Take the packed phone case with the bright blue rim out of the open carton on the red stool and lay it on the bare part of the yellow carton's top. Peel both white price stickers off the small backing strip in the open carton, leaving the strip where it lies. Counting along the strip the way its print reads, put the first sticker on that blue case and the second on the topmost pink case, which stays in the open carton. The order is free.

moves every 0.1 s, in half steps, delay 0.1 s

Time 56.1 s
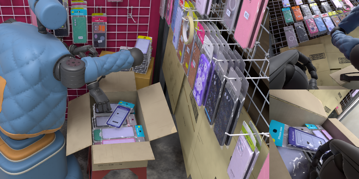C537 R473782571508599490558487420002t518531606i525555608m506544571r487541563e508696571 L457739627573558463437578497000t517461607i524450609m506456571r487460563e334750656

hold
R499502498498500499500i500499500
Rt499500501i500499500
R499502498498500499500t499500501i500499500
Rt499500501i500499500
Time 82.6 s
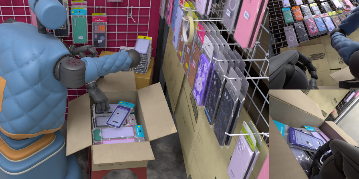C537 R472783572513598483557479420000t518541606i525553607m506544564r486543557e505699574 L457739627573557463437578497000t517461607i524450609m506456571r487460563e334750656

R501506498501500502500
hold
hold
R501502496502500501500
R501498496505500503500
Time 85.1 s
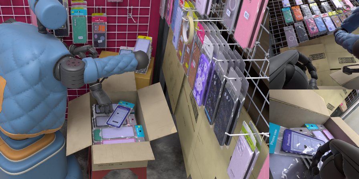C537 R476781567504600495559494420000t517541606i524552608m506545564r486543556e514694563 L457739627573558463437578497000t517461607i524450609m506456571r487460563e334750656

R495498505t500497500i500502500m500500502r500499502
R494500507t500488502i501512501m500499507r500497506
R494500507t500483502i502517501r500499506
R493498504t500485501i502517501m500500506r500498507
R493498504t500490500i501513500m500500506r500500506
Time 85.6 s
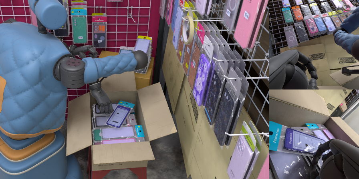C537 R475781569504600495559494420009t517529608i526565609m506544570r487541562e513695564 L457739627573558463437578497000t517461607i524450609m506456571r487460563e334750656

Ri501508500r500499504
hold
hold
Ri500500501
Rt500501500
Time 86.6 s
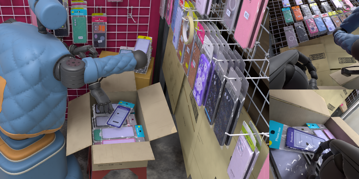C537 R474781569504600495560494420018t517523608i526571609m506544575r487540567e512695565 L457739627573558463437578497000t517461607i524450609m506456571r487460563e334750655

R500498500500498500500t501515495i499486494
R500498500i499490496m500500497r500500497
R498498501501498498500t499492503i500507504m500500502r500500502
Rt499488504
R500500500498498499500i501509504
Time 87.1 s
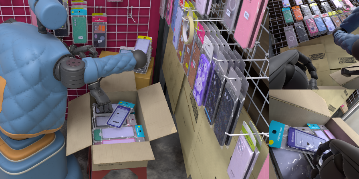C537 R474781570504600495562493422005t518532606i526564607m506544573r487540565e511695566 L457739627573558463437578497000t517461607i524450609m506456571r487460563e334750655

hold
R498498499500498500500
R498498499
R498498499500498500500
R500498500500498500500
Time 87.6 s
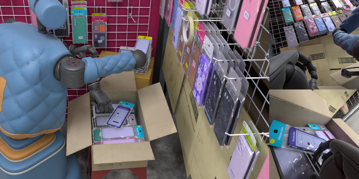C537 R474781570505600494563493423016t517524608i526569609m506544575r487540566e511696567 L457739627573558463437578497000t517461607i524450609m506456571r487460563e334750655

hold
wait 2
R499502498
R499506498
R498508499
R498506499
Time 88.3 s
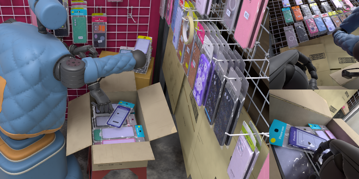C537 R474782570505600494563493423016t517524607i526569609m506544575r487540566e511696567 L457739627573558463437578497000t517461607i524450609m506456571r487460563e334750655

R501506498497500497500
R501504498493500494500t500498501
R498502499491500494500t500498502
R498502499490500491500
R498502499488500491500
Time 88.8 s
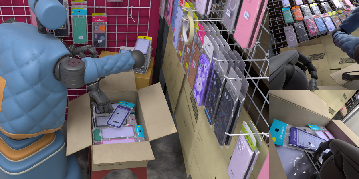C537 R474782570508599491563488424015t517525606i526569609m506544575r487540566e509697569 L457739627573557463437578497000t517461607i524450609m506456571r487460563e334750656

R498502499488500491500t500497503
R498502499488500491500
R498502499488500491500t500496503
R499504498488500491500
R499504498489500493500
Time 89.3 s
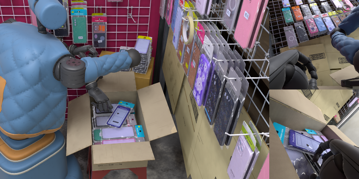C537 R474781571516597481562476425015t517525607i526569609m506544575r487540566e505699574 L457739627573558463437578497000t517461607i524450609m506456571r487460563e334750656

R499506498493502496500t500495502
hold
R499508498497500497500
Rt501495501
hold
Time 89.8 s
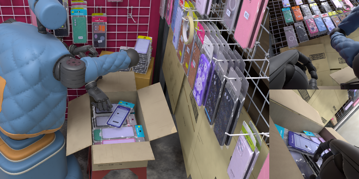C537 R474781571518596478561471426016t517524608i526569609m506544575r487540566e503700575 L457739627573557463437578497000t517461607i524450609m506456571r487460563e334750656

R501502496
R501494498499500498500
R498490499500498500500
R496490501503498503500
Rt500501500
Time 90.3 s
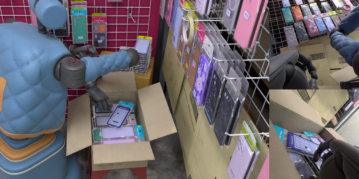C537 R473780571518596479562472427020t518520609i526569609m506544575r487540566e504698575 L457739627573558463437578497000t517461607i524450609m506456571r487460563e334750656

R500496500t500503499
R500496500500500500500t499504499
hold
Rt499498499i500503500
R498500501505498505500t500493500i501507500
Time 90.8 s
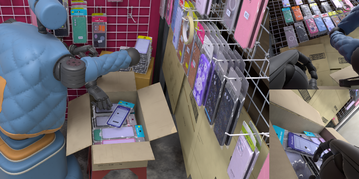C537 R473779571517596480562473426017t517523608i526569609m506544575r487540566e504698575 L457739627573558463437578497000t517461607i524450609m506456571r487460563e334750655

R497500505510496509500t500494500
R494498507512496509500
R494498507513496512500
R497498505513494512500
R495498505512494509500
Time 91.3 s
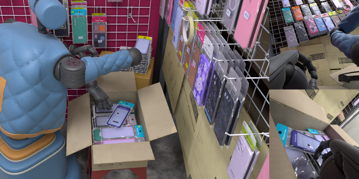C537 R472779573510599488566485426026t517517608i527576609m506544575r487540566e506696572 L457739627573557463437578497000t517461607i524450609m506456571r487460563e334750655

R494500507510496509500e511488490
R494500507510496511500
R495500505510498509500
R495502503509498506500
R496500499505498505500
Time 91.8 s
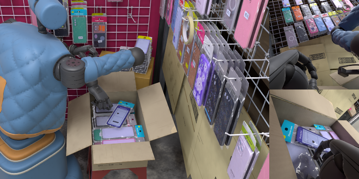C537 R471780575501600499570499428026t517517608i527576609m506544575r487540566e509694569 L457739627573558463437578497000t517461607i524450609m506456571r487460563e334750656

hold
R500498500500500500500
hold
R499498498
R499500498500498500500
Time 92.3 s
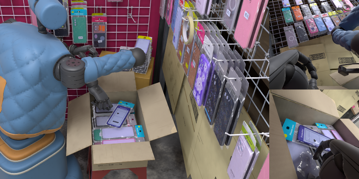C537 R470780576499600501570502429026t517517608i527576609m506544575r487540566e510694568 L457739627573558463437578497000t517461607i524450609m506456571r487460563e334750656

R499502498500494500500
R497504497500494500500
R497504497500494500500
R498504499500494500500
R498504499500494500500
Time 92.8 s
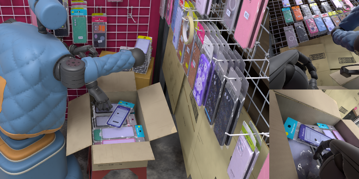C537 R470781576499600501573501432026t517517608i527576609m506544575r487540566e509695569 L457739627573558463437578497000t517461607i524450609m506456571r487460563e334750655

R499506498
R501506498
hold
hold
R501504496t501503500i500498501
R503504495t500509500i499492501
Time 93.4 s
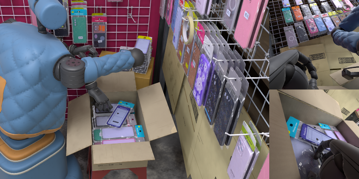C537 R470783576499600501575501434026t517517608i527576608m506544575r487540566e509696569 L457739627573557463437578497000t517461607i524450609m506456571r487460563e334750656

R503504495t500512500i499489500
R503502495i499489500
R503502495t500506500i499496500
R504502493t500502501i500499501
R506502493t501497500i500496499m500500499r500500499
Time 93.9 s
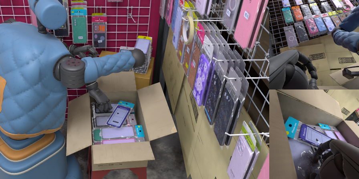C537 R471783575499600501575502434008t517529607i526564608m506544575r487540566e510695568 L457739627573558463437578497000t517461607i524450609m506456571r487460563e334750656

R506502493t501504498i499489496m500500497r500500497
R506502493t502513494i499483491
Rt502515494i499485492m500500497r500500497
R501498496t499497503i501508505m500500503r500500503
R501498498
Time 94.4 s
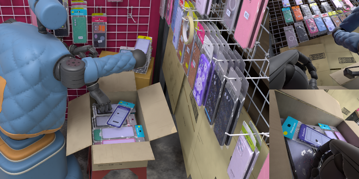C537 R472783573498600501575502434000t518538603i524551603m506544571r487540563e511695567 L457739627573558463437578497000t517461607i524450609m506456571r487460563e334750656

hold
Rt499494503i500506503
Rt499495502i500505502
hold
Rt499496502
Rt500496502
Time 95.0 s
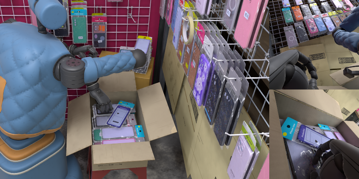C537 R472783573499600501575501434005t517531607i525562608m506544575r487540567e511695567 L457739627573557463437578497000t517461607i524450609m506456571r487460563e334750656

R499498498i500503502
R499490498t500497503i500503502
R500490500
Rt500501500i500499500
Rt500502499i500498499
R499498498t500503498
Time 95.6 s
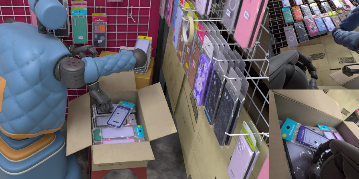C537 R472782573499600501575501434008t517529609i525563610m506544575r487540567e511694566 L457739627573558463437578497000t517461607i524450609m506456571r487460563e334750656

Rt500500499i500501499
Rt500494499i501507499
Rt500488501i501512500
R500498500500498500500t500490499i501511500
R499498502t500492500
R499498502501498498500
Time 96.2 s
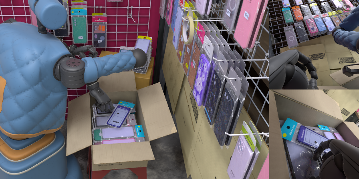C537 R472782573499600501576501435024t517519607i527575609m506544575r487540567e511694567 L457739627573558463437578497000t517461607i524450609m506456571r487460563e334750655

R499498502500496500500
hold
hold
hold
R500498500502498499500
hold
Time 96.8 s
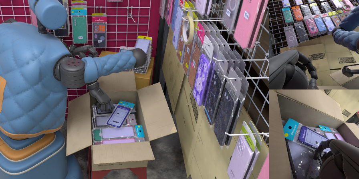C537 R472782574499600501577502437026t517517608i527576609m506544575r487540567e511694567 L457739627573558463437578497000t517461607i524450609m506456571r487460563e334750655

R498502499500500500500
R499506498
R499506498
R500504500
R500504500
Ri500501501
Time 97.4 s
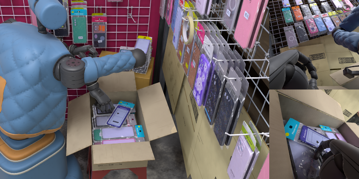C537 R472783574499600501577501437026t517517607i527576608m506544575r487540567e511695567 L457739627573557463437578497000t517461607i524450609m506456571r487460563e334750655

hold
Rt500501500i500500501
R501504496t500505500i499496501
R503504495
R503502495i499496501
R503502495t500503501i499496501
R503502495i499496501
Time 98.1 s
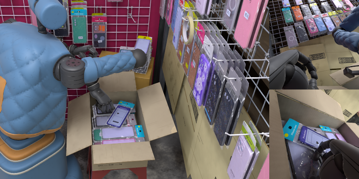C537 R473783573499600501577501436020t517521607i526571608m506544575r487540567e511695567 L457739627573558463437578497000t517461607i524450609m506456571r487460563e334750656

R503502495t500498500i500500501
Rt501504499i500495498m500500498r500500499
R502504494t501511497i499489496m500500497r500500497
Rt502519494i499483492
R501500496t502517495i499486494m500500497r500500497
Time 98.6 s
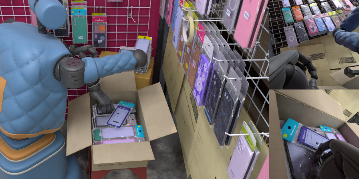C537 R474783573499600501577502437007t518529605i525561606m506544573r487540565e512694565 L457739627573558463437578497000t517461607i524450609m506456571r487460563e334750656

Rt499494504i501509505m500500502r500500502
Rt499488504i501514507m500500503
Rt498488505
Rt499492502i501506502
Rt499495502i500504502
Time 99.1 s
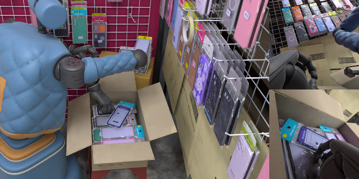C537 R474783572499600501577501437009t518528606i526565608m506544575r487540566e512694565 L457739627573557463437578497000t517461607i524450609m506456571r487460563e334750655

Rt499495502
R500496500i500503502
R500490500
R499490498
Rt501501500i500499500
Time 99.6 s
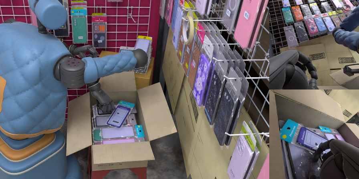C537 R474782572499600501577501437016t517523608i526569610m506544575r487540566e512693565 L457739627573558463437578497000t517461607i524450609m506456571r487460563e334750656

Rt501502499i500498499
hold
Rt500500499i500501499
R498498501t500498500i500503500
R493498502500504500500
R489498503500506500500t500498500
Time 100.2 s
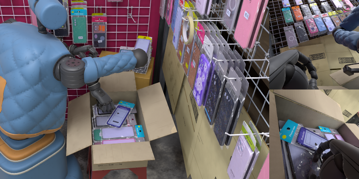C537 R474782573499600501577501436016t517524607i526569609m506544575r487540566e512693565 L457739627573558463437578497000t517461607i524450609m506456571r487460563e334750655

R486498505500506500500
R486498505500506500500
R487498503500504500500
R491500502
R498502501500502500500
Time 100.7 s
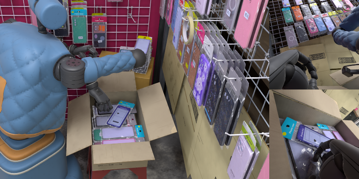C537 R471782574499600501574501432017t517523607i526570609m506544575r487540566e510695567 L457739627573558463437578497000t517461607i524450609m506456571r487460563e334750655

R500504500
R501506498
R501506498
hold
Ri500501501
Rt500500501
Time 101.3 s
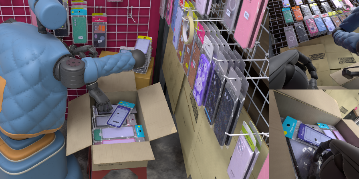C537 R471783574499600501573501432017t517523607i526569608m506544575r487540566e510696568 L457739627573557463437578497000t517461607i524450609m506456571r487460563e334750655

hold
R498498499
R499494498i500501501
R498494499t500499501i500501501
R496496501
R495498503
Rt500500499
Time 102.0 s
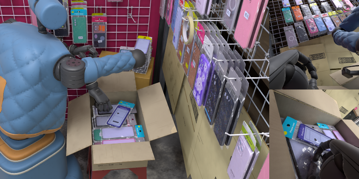C537 R470782575499600501573501432018t517522608i526570610m506544575r487540566e510696568 L457739627573558463437578497000t517461607i524450609m506456571r487460563e334750656

R498502499i500500499
R498506499
R498506499
Ri500499501
Rt500500501i500500501
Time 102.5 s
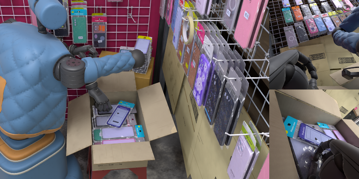C537 R470783575499600501573501432018t517523607i526570608m506544575r487540566e510696568 L457739627573557463437578497000t517461607i524450609m506456571r487460563e334750655

Rt500502500i500499500
Rt500500501i500500501
hold
hold
Rt500499501
R501504498
Rt500498501i500500502
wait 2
Rt500499501
R498504499i500502502
hold
R498500499
R498494499
R498490499i500502501e499490502
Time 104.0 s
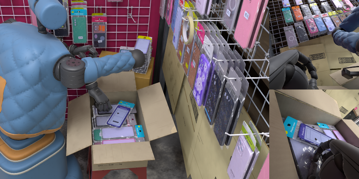C537 R470782575499600501573501432018t517522608i526569609m506544575r487540566e510696568 L457739627573558463437578497000t517461607i524450609m506456571r487460563e334750656

R496492499i500502501
R496496501t500501499i500500499
R498500499
R501502498
R501504498
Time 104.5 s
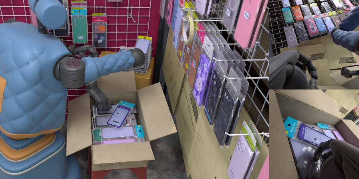C537 R470782575499600501573501432018t517522607i526571609m506544575r487540566e509695569 L457739627573558463437578497000t517461607i524450609m506456571r487460563e334750655

R498506499
R498506499
R498506499
Ri500500501
Rt500500501
hold
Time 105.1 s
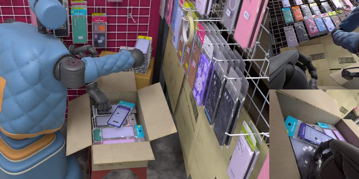C537 R470783575499600501573501432017t517523607i526570608m506544575r487540566e509696569 L457739627573557463437578497000t517461607i524450609m506456571r487460563e334750655

hold
hold
Rt500499501i500501502
hold
hold
hold
Ri500502502
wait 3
R501506498
Ri500503502
hold
Ri500503503
hold
hold
Ri500504503
hold
Rt499499502
hold
R499502498i500505502
R499496498t500498501
R499490498
Rt500498500
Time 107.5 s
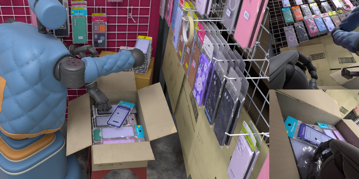C537 R470782575499600501573501432018t517523609i526572610m506544575r487540566e509696569 L457739627573558463437578497000t517461607i524450609m506456571r487460563e334750656

Rt500500499i500499500
Rt500501499i500497499
Ri500496498
R501496498t500496500i500502499
R505496495t500495500i500505499
R510498492501498498500
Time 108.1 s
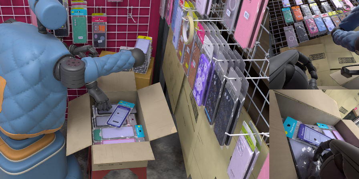C537 R470781575499600501573501432021t517520608i526572609m506544575r487540566e509695569 L457739627573558463437578497000t517461607i524450609m506456571r487460563e334750655

R511500490
R511498490
R513498491498498499500
R511498490
R503502495
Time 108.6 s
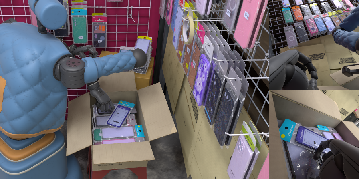C537 R473781573500600500574500433026t517517608i527576609m506544575r487540566e511694566 L457739627573558463437578497000t517461607i524450609m506456571r487460563e334750655

R501506498
R499506498
R499504498t500499500
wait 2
Rt500504500i500496500
Rt500505500i499491500
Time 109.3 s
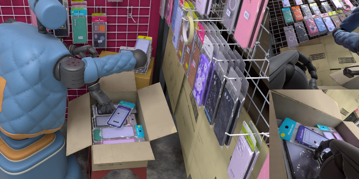C537 R474783572500600500574500433026t517517607i527576608m506544575r487540566e511695566 L457739627573558463437578497000t517461607i524450609m506456571r487460563e334750656

Ri499495500
Ri499496501
Rt500502501i500497501
hold
Rt500503500
Rt500504500i500499500
Rt500501500i500497499
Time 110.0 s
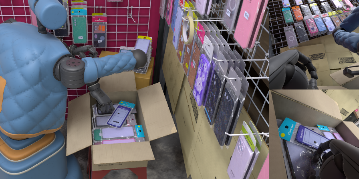C537 R474783572500600500574500433015t517523607i526567609m506544575r487540566e511695566 L457739627573558463437578497000t517461607i524450609m506456571r487460563e334750656

Rt501505499i500493498m500500497r500500498
R500502500t501509497i499489495r500500497
R501502498t500499501i500502501m500500499r500500499
R501500496t499497501m500500502r500500502
R501498496t499495502
